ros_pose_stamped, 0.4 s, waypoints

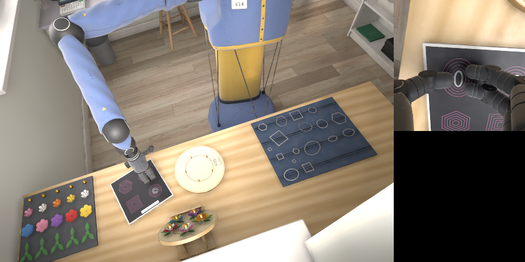R 720 -563 800, 1 1 -100, 87 49 1, 15, tips 0 -20 159, 15 18 160, -15 18 160. Base. Camera 1193 -225 1848, -53 -7 -84, 7 99 -13
pose: {position: {x: 0.7203, y: -0.5630, z: 0.7997}, orientation: {x: 0.506, y: 0.862, z: 0.004, w: 0.001}}
gripper: {position: 0.0154}
thumb: {thumb_x: 0.0000, thumb_y: -0.0197, thumb_z: 0.1589}
index: {index_x: 0.0152, index_y: 0.0181, index_z: 0.1601}
middle: {middle_x: -0.0152, middle_y: 0.0183, middle_z: 0.1599}
base: {forward: 0.0000, left: 0.0000, turn_left: 0.000}

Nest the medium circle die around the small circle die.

pose: {position: {x: 0.6761, y: -0.4151, z: 0.8336}, orientation: {x: 0.397, y: 0.918, z: 0.006, w: -0.001}}
gripper: {position: 0.0364}
thumb: {thumb_x: 0.0000, thumb_y: -0.0305, thumb_z: 0.1589}
index: {index_x: 0.0152, index_y: 0.0289, index_z: 0.1601}
middle: {middle_x: -0.0152, middle_y: 0.0290, middle_z: 0.1599}
